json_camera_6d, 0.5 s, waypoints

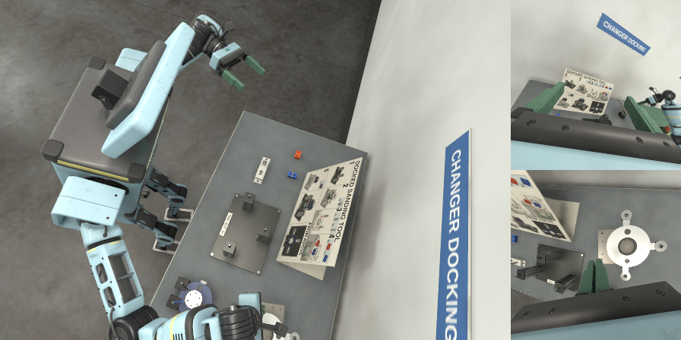R 15 395 802, 27 27 93, 5 96 -29, 2. L -14 -284 878, 75 66 -3, -53 58 -62, 110. Base. Camera 1154, 8 -45 -89
{"right": {"position": [0.015, 0.395, 0.802], "rotation": [0.962, -0.126, -0.241, 0.053, 0.955, -0.290], "gripper": 0.002}, "left": {"position": [-0.014, -0.284, 0.878], "rotation": [0.389, -0.483, -0.785, -0.530, 0.580, -0.619], "gripper": 0.110}, "base": [0.000, 0.000, 0.000]}

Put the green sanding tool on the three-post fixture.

{"right": {"position": [0.031, 0.477, 0.848], "rotation": [0.985, 0.152, -0.084, -0.174, 0.890, -0.422], "gripper": 0.006}, "left": {"position": [-0.014, -0.284, 0.878], "rotation": [0.389, -0.483, -0.785, -0.530, 0.579, -0.619], "gripper": 0.110}, "base": [0.000, 0.000, 0.000]}
